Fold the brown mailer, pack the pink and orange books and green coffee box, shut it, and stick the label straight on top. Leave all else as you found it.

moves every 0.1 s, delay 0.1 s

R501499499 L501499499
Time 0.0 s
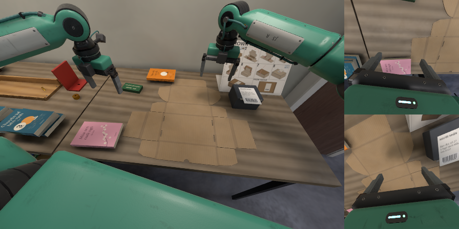C550 R548582370500600499595500469110e609539300 L435581348500600500596500470110e355540303

R501498499 L501497499
R501494498e499496501 L501494499e501494501
R500488498e499490501 L500489498e501489501
R500483499e499485501 L500484498e501484501
R501481499e498482501 L501480498e501480502
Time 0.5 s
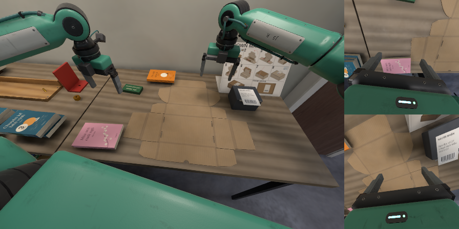C550 R548582370500600499595500469110e608539300 L435581348500600500596500470110e355540303

R501476499e498479501 L501475499e502477502
R501472498e498477501 L501472499e502477502
R501475498e498479501 L501474499e501478502
R501478499e498480501 L501478498e501478502
R501480499e498481501 L500479498e501478501
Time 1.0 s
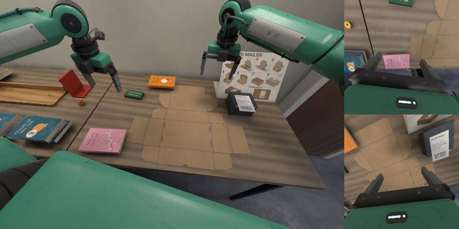C550 R548581370500600499595500469110e608538300 L436579348500600500596500470110e355539304

R500480498e498482501 L500480499e501480501
R500481498e499483501 L501480499e501482502
R501479498e499482501 L501480498e501480502
R501479499e499481501 L501479499e501478501
R501480499e498481501 L501480499e501479501
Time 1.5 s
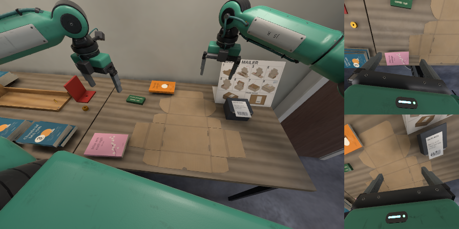C550 R548581370500600499595500469110e608538300 L435579348500600500596500470110e355539303

R501481499e498482501 L501480498e501481502
R500479498e498481501 L501479498e501480502
R500480498e499482501 L500479499e501480502
R501479498e499481501 L500478499e501478502
R501477499e499479501 L501477498e501477501
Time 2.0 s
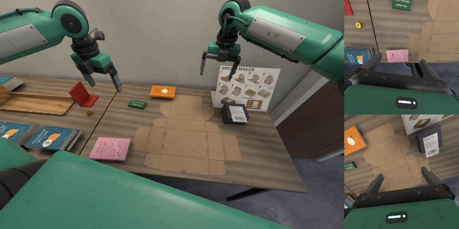C550 R548581370500600499595500469110e608539300 L435579348500600500596500470110e355540303

R501477499e498479501 L501478498e501477501
R501478498e498480501 L501478498e501478502
R501478498e498480501 L501477499e501478502
R501479498e498480501 L501478499e501479502
R501480498e498481501 L501480498e501480502
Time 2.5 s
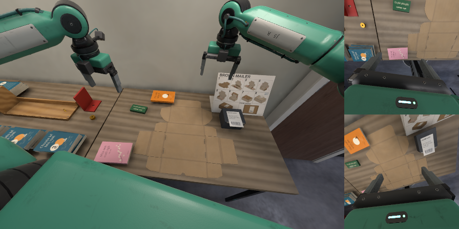C550 R548581369500600499595500469110e608538300 L435579348500600500596500470110e355539303

R501480499e498482501 L501480498e501480501
R500482499e498484502 L500482499e501481501
R500487498e499485502 L500486499e500482501
R501491498 L501491498e501487502
hold
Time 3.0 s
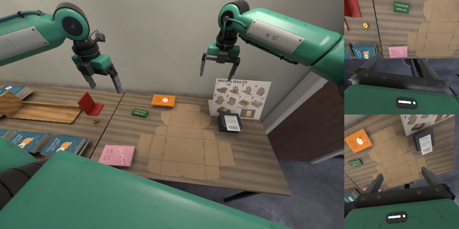C550 R548583370500600499595500469110e609539300 L435581348500600500596500470110e355540303

hold
hold
hold
hold
B498499502
B489496509
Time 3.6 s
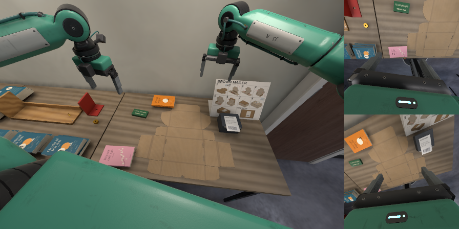C550 R548583369500600499595500469110e609539300 L435581348500600500596500470110e355540303

B476490520
B462484531
R499495491 B453480538
B450479541
B453480539
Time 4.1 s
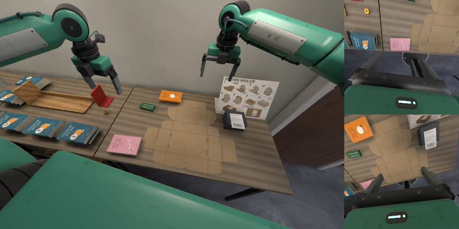C550 R548582369500600500595500469110e610539300 L435580347500600500596500470110e355541303

B461484533
B475490521
B489496510
hold
hold
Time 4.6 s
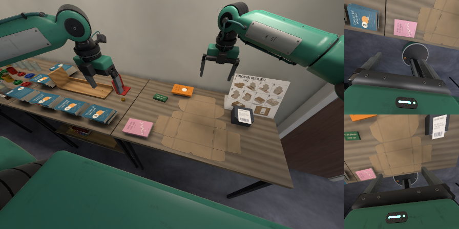C550 R548583371500600499595500469110e608540302 L436581349500600500596500470110e355540305

hold
hold
hold
hold
hold
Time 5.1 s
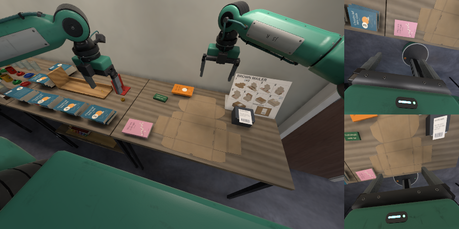C550 R548582369500600500595500469110e609539300 L435581347500600500596500470110e355540304

hold
hold
R509513496500500501493 L514513507500500500494
R518527494501500501486 L528527515500500499487
R524535495501500501500 L536533520
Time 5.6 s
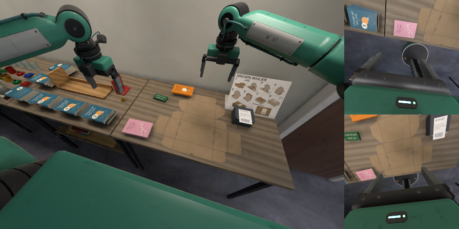C550 R551586369500600499595500469096e613543299 L439585350501600499596499470097e359538309

R524536495500500502494 L536533521500500499494
R521535495 L533533520e527493531
R519533494501500501493 L532533520501500498493e530494531
R519532494501500501500 L532532520501500498500
R521534493501500502493 L533533520500500498494
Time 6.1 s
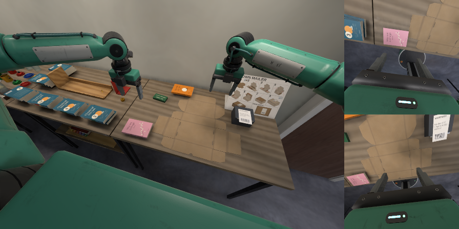C550 R561606367497600501595503469083e621553292 L457603361502600499595497470084e373535324

R522534495 L534533520
R522534495500500501493 L534533520500500499493
R521534495500499501500 L533533520501500498500
R520534494501499502494 L532533520501500498494e536513525
R520533494 L532533520e539512524
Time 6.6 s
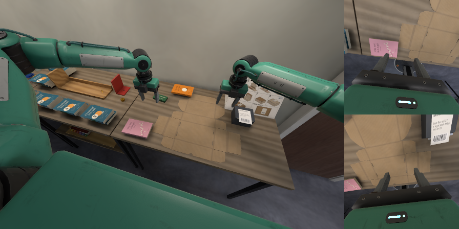C550 R572625364495600501595505470063e628563286 L474622372505600498595495470065e391541339

R521534495501500501494 L533533520500500499494e541516523
R520535496 L533534520500500498500e539520520
R519535497501500501494 L531535520501500498494e540521518
R517535498 L530536520
R515535499500500501500 L528536520500500499497
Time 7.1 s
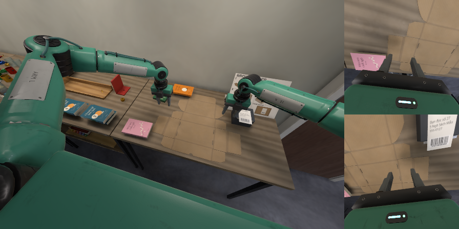C550 R584646362493600502595508470051e632572281 L493643384507600497595493470053e412550348

R511537502 L524538518
R506538505 L519542516501500499500
R502538507 L513546514501500499500e530533504
R501535508501500500500 L507544512e526532502
R500521505 L503527506e516519500
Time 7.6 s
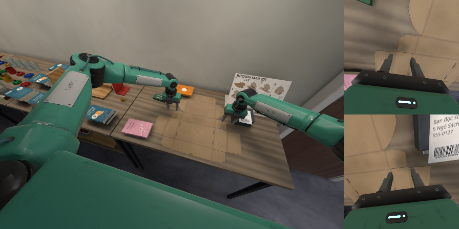C550 R587665365492600502595508470051e627583282 L502664392508600497595492470050e427566351

R500507500 L500509501e507509500
hold
R500498498
hold
hold
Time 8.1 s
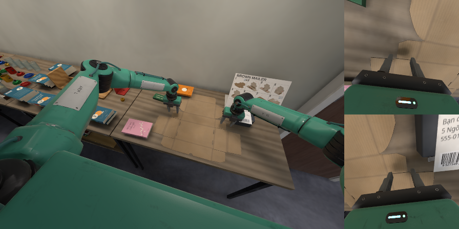C550 R587668366492600503595509470051e627583283 L502668393508600497595492470050e428568351

L500499499
R499498499
hold
hold
hold
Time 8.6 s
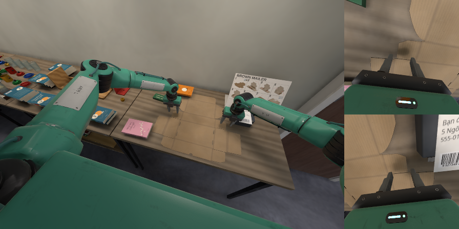C550 R587668366492600503595509470051e626583283 L502668393508600497595492470050e428568351

R502512503 L502513502
R503525507 L505526504
R502526505 L505526503
R500517502 L503517501
R499507499 L501507498
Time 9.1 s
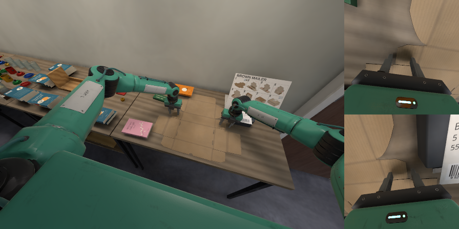C550 R588677368492600502595509470051e622588284 L504677394508600497595492470050e433575350

hold
L499502498
hold
R498501498 L500502498
R495501499 L503501497
R492500500 L506501496
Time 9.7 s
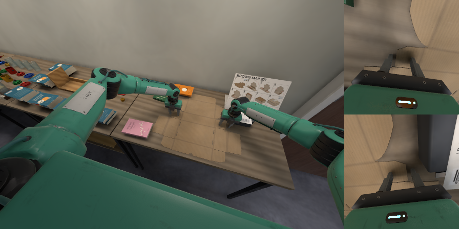C550 R588678369493600503595508471051e622588285 L504678395507600498595492470050e434575351

R489500501 L509500495
R491498501 L510498495
R493494500500500502500 L507494496500500498500e505497501
R494487500501500503500 L505487497499500497500
R491477501502500505497 L508477496499500494500
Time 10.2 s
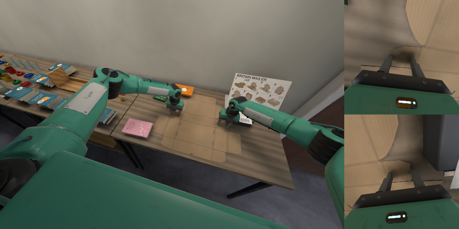C550 R586677369492600502595508470052e621588285 L507677393507600498595492470051e435573351

R487472502503500509500 L512472494498500491500
R484472503504500514500 L514473494496500486500
R483477503505499518500 L515478493494501482500
R483483503506499520500 L516483494494501480500
R483487503506500521500 L516487493494500480500
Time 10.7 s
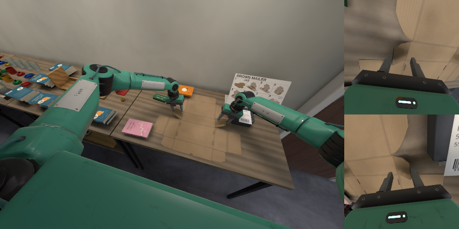C550 R581663371470595510590532472050e628587281 L512663393530595491590468471051e424573350

R483490503506500521500 L517490493494500479500e486520494
R482492503506500520500 L517492493494500479500
R481495504505500520500 L519495492493500480500
R479497504505500520500 L521498492494500481500
R475503505504500516500e489519500 L524504491495500484500
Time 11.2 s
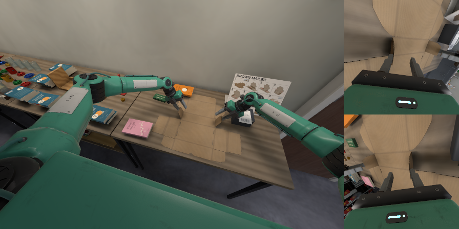C550 R574657374442579518576561476048e629595276 L519657391558580482576439476049e418583348

R472510506503500511500 L527511490497500489500
R472515508 L528517491
R474517506501500500500 L525517491501500500500
R479521504500500498500 L520522491e526511500
R483523503 L516523493
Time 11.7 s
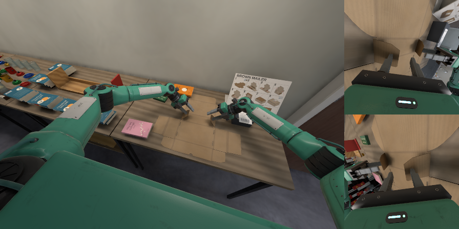C550 R560664377433572521568570479049e620602279 L533665385566572479569431478050e427592345

R490516501 L508515496
L503505498
hold
hold
hold
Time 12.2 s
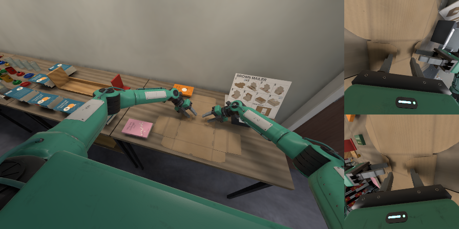C550 R556670378434572521569570478049e617604280 L536670384566572479569431478050e430594345

hold
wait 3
R508483490500500498500 L488483496501500502500
R515467479499500495500 L477468491501500504500
R518467467498500492500 L468467483502500508500e466464505
R516478458497500490500 L464477474503500511500e467463503
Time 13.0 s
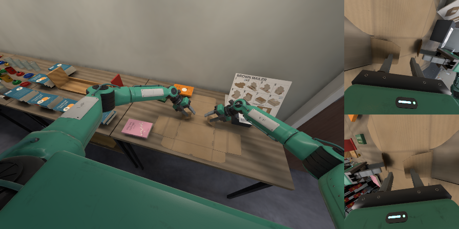C550 R561662372437575520572566477049e628597274 L529662382563575480572434478050e419584346

R515489454496500488500 L462488470504500512500e471466501
R514496452495499487500 L462496467504500513500e475469499
R511503451495499487500 L463504465503501514500e481474498
R509509451496500487500 L465510464503501514500e487480498
R508513450496500486500 L467513463504500514500e492482499
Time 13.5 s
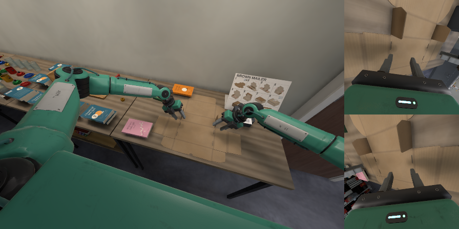C550 R568658347456589514585546473049e641586262 L509659366544589486585454473050e405568346

R507515451495500486500 L468514463504500514500
R507517452495500486500 L468516463504500515500
R506519454495500486500 L469520465504500515500
R506527459495500485500 L473527469504500515500
R504533467496499486500 L478532475504500514500
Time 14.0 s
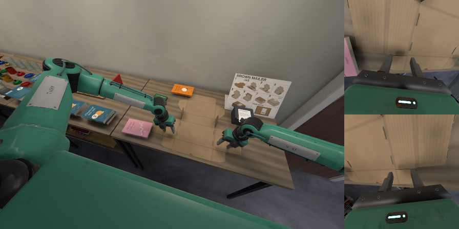C550 R571668322481598506593520470049e644586257 L492668347519598494593480471050e404564346

R502527481497499491500 L487527485503500509500e511519502
R500517493 L496517495501500504500e504519499
R499507499 L500507499
hold
L500503499
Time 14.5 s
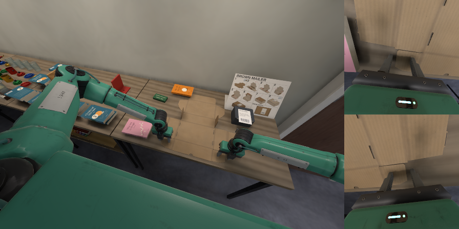C550 R572678316492600503595508470049e642589259 L488678343508600498595492470050e407571347

hold
R498501499
R495501500 L503502498
R492500500 L507501496
R489500500 L510500495
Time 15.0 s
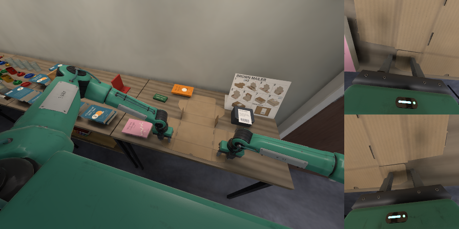C550 R571678316492600502595508471049e642589260 L488678342507600498595493470051e408571347

R491498500 L511499494
R494493500 L508494495
R496487500501500502500 L506487496499500496500
R492478501502500506500 L508478496498500493500
R488472502503500509500 L511472496497500490500
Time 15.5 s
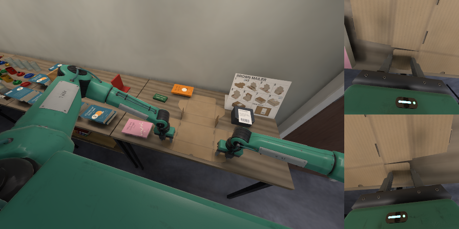C550 R569673316490599503595510470051e642588259 L491674341510599497595490471052e407569346

R485473504505500514500 L514473495496501486500
R484478504506500518500e511494483 L515478495495501482500e477497491
R484483504506500520500 L515483494494500480500e476502489
R484486504506499521500 L516486494494500479500e477507488
R484489504506499521500 L517489494494500479500
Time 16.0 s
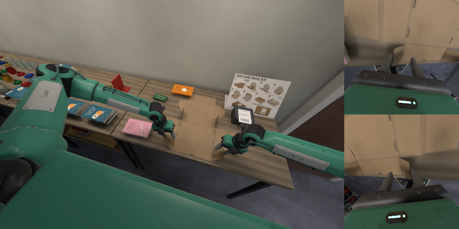C550 R563662319463592512588539472050e648585251 L497662340537592489588462473051e395567342

R483491504506500521500 L518491493493501479500
R481494505506500520500 L520494493493501479500
R479497505505500519500 L522498492494500480500
R476503506504500516500 L525504491495499484500
R472510507503500511500 L528512490497500489500
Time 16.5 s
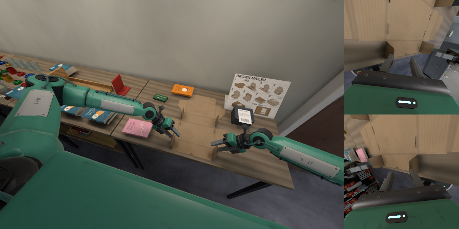C550 R554657322436574520571567478049e649590245 L506657337563575480571433478050e389575338

R472515509 L529517491e522517509
R474517507501500500500 L525517493500500499500e528508513
R478522504 L521521492e527510511
R483523503 L516524493e522515506
R491516501 L509516496e513512502
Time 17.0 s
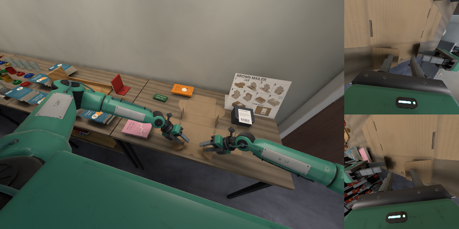C550 R541668325434572520569569479049e641599253 L519668332566572478569430479050e401583342

L503505498e505504501
Le501502500
R499499499
hold
hold
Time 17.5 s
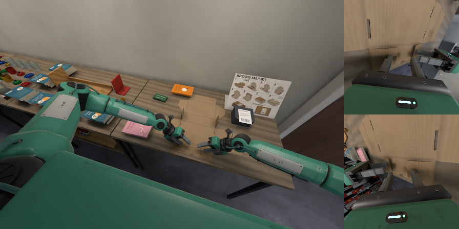C550 R540670325434572521569569479049e640600253 L519670332566572479568430479050e402584342

hold
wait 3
R510483504499500498500 L493483507501500502500
R522468510498500496500 L485467517502500505500
R531469518498500492500 L482467529503500508500
R536481522497500489500 L481479537503500510500
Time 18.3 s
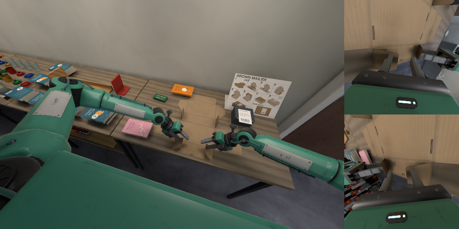C550 R549660330438577519573564477049e644593254 L515660340561577481573436477050e398576342

R541490523496500488500e502478513 L478489541503500512500e502479504
R544496520496500487500 L473496541504500513500
R547503511497500486500 L467502536504500514500
R549509503497500486500 L460508530504500514500
R551512499496500486500 L457511527505500513500e496492499
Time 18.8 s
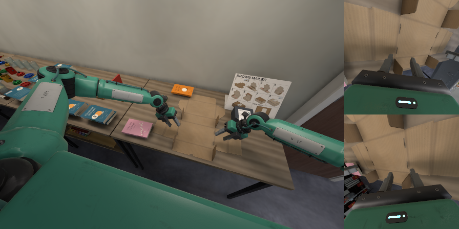C550 R576661337461591512587541473049e645584256 L497660362539591487587459472050e397567343

R551514498496500487500 L456514525504500513500e496492499
R550516497496500487500 L456516524504500514500e499495500
R547519497496501486500 L459519523504500514500e503496502
R537527497496500484500 L467527518505499515500
R525533496496500484500 L477533511505499516500
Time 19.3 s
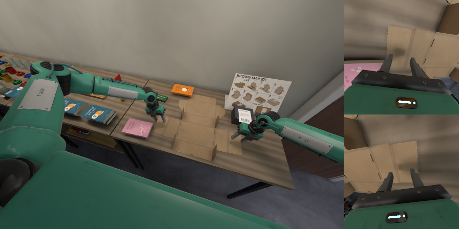C550 R598670336483598505594518471049e647581256 L477669373517598494594482471050e397564343

R511527497497500490500 L489527504503500510500
R503517498 L497516500
R499507499 L499507498501500501500
hold
hold
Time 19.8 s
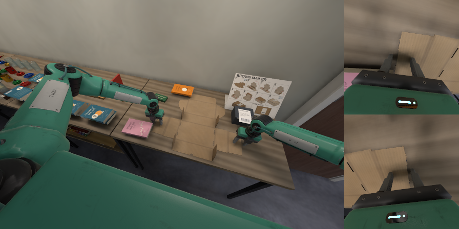C550 R602677336492600502595508470049e644584259 L475678375508600498595492470050e402567345

R496502499 L505500497
R493502500 L509500496
R490501501e496500506 L511499495
R488500501 L511498495
R491495501 L506493497500500498500
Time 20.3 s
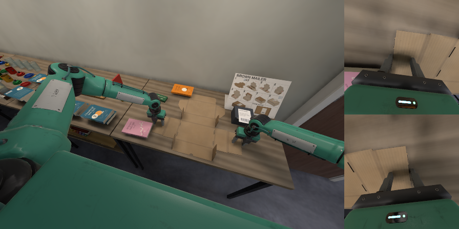C550 R600678336493600502595507470050e643583260 L478678373507600498595492470051e404568346

R492488500501500503500 L504487497
R489477501502500506500 L508477496499500495500
R486470502503499509500 L512470495497500491500
R483471503504499514500 L515471494496500486500e485494494
R482476504506499517500 L516476493495501483500e483500492
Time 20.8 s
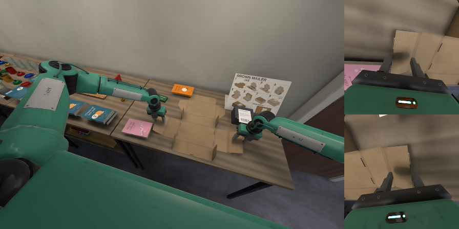C550 R597667337483598505594518470050e646580257 L481667373518598495594482471052e398563344

R481481504506500519500 L517481493494501481500
R481484504506500520500 L517485493494500480500
R481487504506500520500 L516488494494500480500
R481489504506499520500 L516490493494500481500
R480492504505499520500 L518492493494500481500
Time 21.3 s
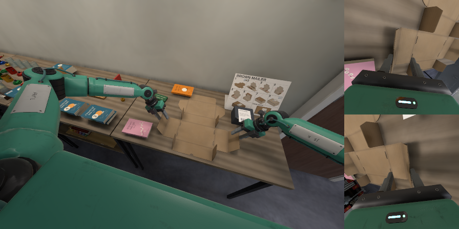C550 R589657340450585515581552475049e649583249 L489657370550585484581448475050e389569339

R478494505505500519500 L520494492494500481500
R474499506505501517500 L523499492495500483500
R475505506504500513492 L523505492497500487492e507520500
R490513501501500503500 L509513496500500497500e508508503
R507514498498500494481 L493514502502500507486
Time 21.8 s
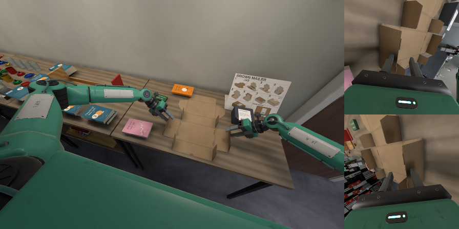C550 R581660342437575520571566478049e647590247 L496659367564575480571433478032e388577336

R517514493497500489500 L482513504503500511500
R519515492497500487467e501490506 L478515504504500512486
R521517492496500487500e500491508 L476518505504500513500
R521518493496500488481 L478518505504500512492
R514511495498500492500 L486511504502500508500
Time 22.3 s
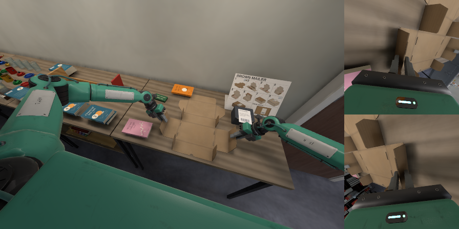C550 R591668339453587514583549474009e648586250 L486667371547587485583451474007e390573338

R504501498499500497491 L496502500501500504495
R499497499500500499500 L500497499501500502493
R498496499500500499500 L500496499
R499497499 L500497499
hold
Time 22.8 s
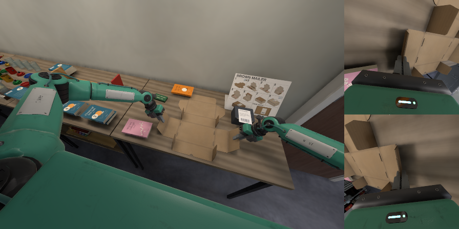C550 R592668338456589514585546473002e648585250 L485667371543589486585454474002e391571339

hold
R496492500498499493500 L504491498502500507500
R492484501495499486500 L508484496504500514500
R489480502495499483500 L511480496505500517500e530471518
R487482502495499484500 L512482495505500516500e533474517
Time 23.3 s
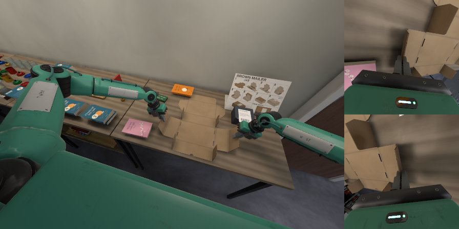C550 R590662339476597508592525470002e646580256 L488662370524597492593475472002e398564343

R485483503495499484500 L514482495505501516500e536477516
R483483503495499484500e491494520 L516483494505501516500e539480515
R481483504495499484500e480487536 L518482494505500516500e542481514
R478483504495499484500 L521481492505500516500e548484512
R473481507496499487500 L525481492504500513500e546485509
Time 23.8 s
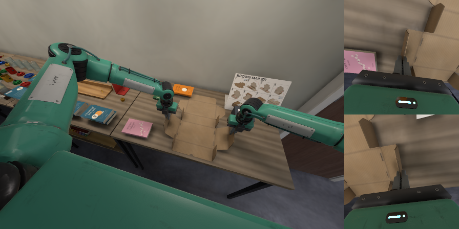C550 R582654341504600499595495469002e637572274 L495654368496600501595505471002e419551350

R470483507497499491500 L528483490503500509500e542488506
R467486508499499495500 L532486489501500505500e538494504
R469490507500499499517 L530490490500500501517
R490496501501499504500 L509496497499500496500
R514498494502499508518 L484499504498500492524
